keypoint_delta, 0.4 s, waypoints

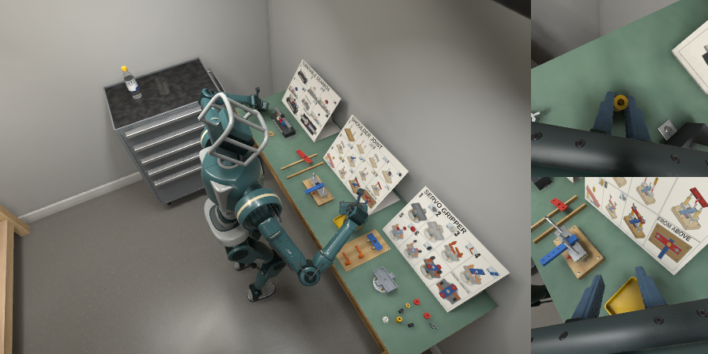R 301 1283 788, 5 70 71, 100 1 -8, 45. L -102 1401 1600, 22 78 59, 94 -1 -34, 16. Base. Camera 1427, -5 80 60, 100 6 0

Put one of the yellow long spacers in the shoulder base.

R500500500 L502461497484500506515499495 B500500500
